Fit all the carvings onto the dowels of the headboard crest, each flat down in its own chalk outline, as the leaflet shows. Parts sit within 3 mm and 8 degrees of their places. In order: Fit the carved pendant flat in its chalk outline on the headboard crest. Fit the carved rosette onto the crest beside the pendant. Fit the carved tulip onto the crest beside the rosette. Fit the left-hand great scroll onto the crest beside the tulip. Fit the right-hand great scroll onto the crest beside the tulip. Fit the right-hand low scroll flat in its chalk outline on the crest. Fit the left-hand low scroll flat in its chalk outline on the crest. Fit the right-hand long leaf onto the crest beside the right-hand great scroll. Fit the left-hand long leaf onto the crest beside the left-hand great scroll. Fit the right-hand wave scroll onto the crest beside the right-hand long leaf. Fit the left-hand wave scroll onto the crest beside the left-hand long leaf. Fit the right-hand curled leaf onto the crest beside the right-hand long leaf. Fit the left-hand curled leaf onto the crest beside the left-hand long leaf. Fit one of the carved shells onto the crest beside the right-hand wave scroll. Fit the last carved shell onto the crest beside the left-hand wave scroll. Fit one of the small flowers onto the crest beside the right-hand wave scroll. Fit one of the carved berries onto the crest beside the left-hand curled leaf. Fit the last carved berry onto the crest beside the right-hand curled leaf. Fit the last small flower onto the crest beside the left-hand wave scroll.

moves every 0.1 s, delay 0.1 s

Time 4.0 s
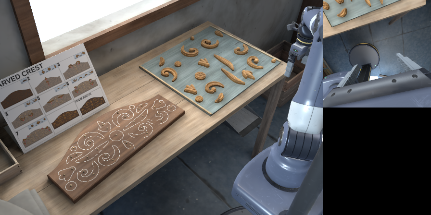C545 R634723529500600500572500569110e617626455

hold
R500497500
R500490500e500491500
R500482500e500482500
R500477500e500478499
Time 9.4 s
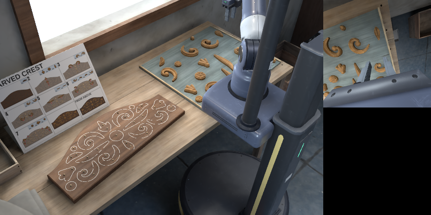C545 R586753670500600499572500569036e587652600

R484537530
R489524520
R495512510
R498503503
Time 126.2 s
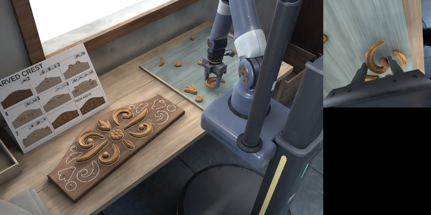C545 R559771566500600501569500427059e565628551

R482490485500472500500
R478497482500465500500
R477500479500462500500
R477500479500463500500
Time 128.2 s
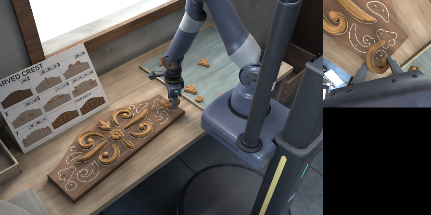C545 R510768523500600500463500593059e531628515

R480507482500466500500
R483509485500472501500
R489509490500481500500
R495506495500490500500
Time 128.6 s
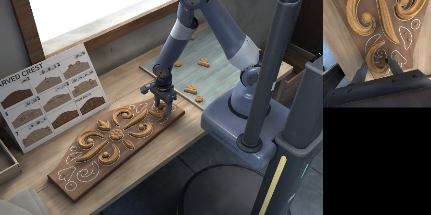C545 R502771515500600500425500566059e525632510

hold
hold
hold
hold
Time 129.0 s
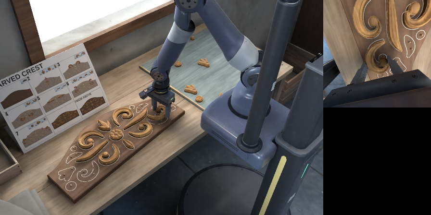C545 R501772515500600500422500562059e525632510

hold
R501499501
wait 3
R501502500
R501504500500500501500
R501505500
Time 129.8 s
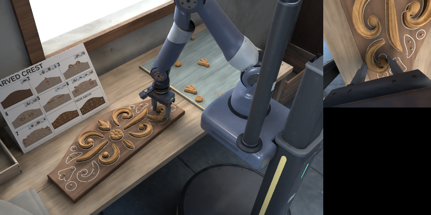C545 R501773515500600500422500562059e524633510

R502505500
R501505500
R501504500
R501504500
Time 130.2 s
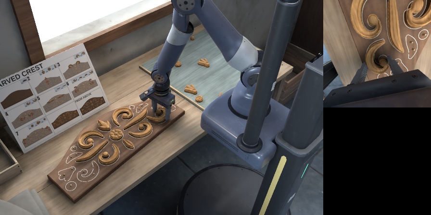C545 R501776515500600500422499562059e522635511

R501505500
R501505500
R501505500
hold
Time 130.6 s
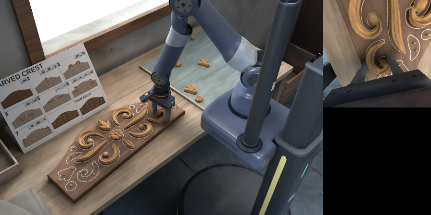C545 R501778515499600500422499562059e521637511

hold
R501500500500500501510
R501500500500500501504
hold
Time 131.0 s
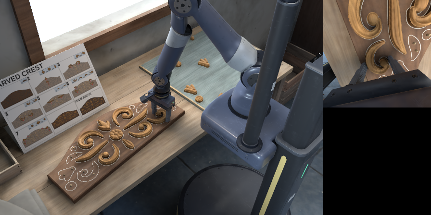C545 R501778514499600500422499562067e520637511

hold
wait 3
R501494501
R501488501
R502482501
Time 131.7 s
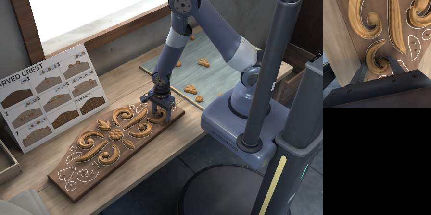C545 R501777515499600500422499562063e522635511

R504478503500500500507
R512480513
R522485526500501500500
R533493538500502500500
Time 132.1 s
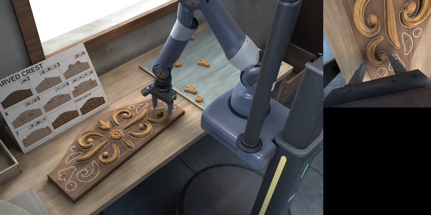C545 R505769519499600500422499562070e531628514

R539498546500502500500
R543500550500502499500
R544500551500502499500
R544500551500503500500
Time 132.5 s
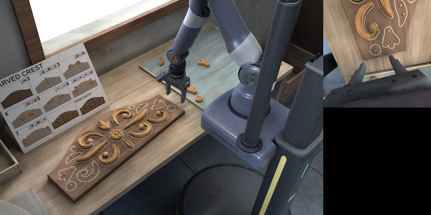C545 R521768539499600500424500565070e541626530

R544499551
R544499550501502499500
R544500551501502499500
R543500551501502500500
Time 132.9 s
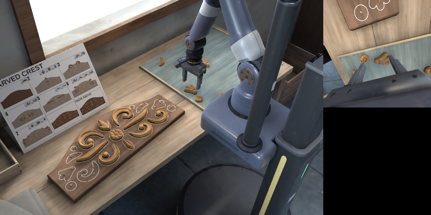C545 R539767561499600499426500567070e555627545

R543500551500503500500
R542500550500503499500
R543500550501502499500
R543500550501502499500
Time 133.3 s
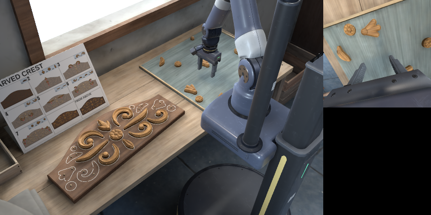C545 R557767583499600499429500570070e570630556

R543499551501502499500
R543499551501502499500
R543500550500502499500
R542500549500502500500
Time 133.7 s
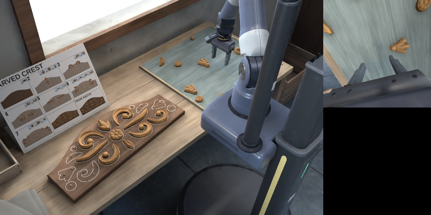C545 R576767605500600500431500572070e582636564

R542500549501503500500
R543501550
R541504548500502499500
R537507544500502499500
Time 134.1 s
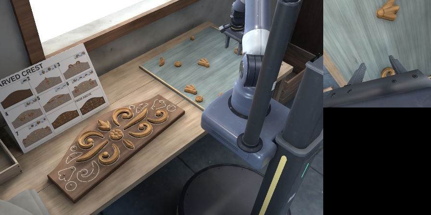C545 R594768628499600500433500575070e593648573

R531509537501502500500
R521508524
R511506512
R503503504
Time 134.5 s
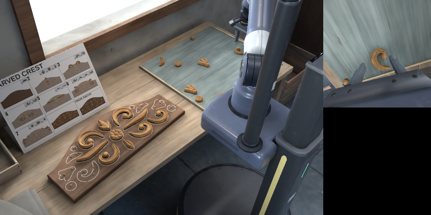C545 R605772641499600499435500576070e598657578

hold
hold
hold
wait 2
R499499498
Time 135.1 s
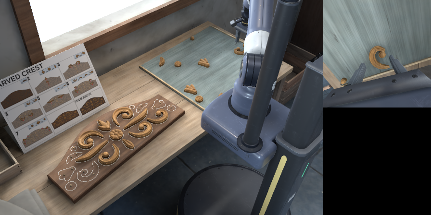C545 R606773642500600500435500576070e598658579

R498499498
hold
hold
hold
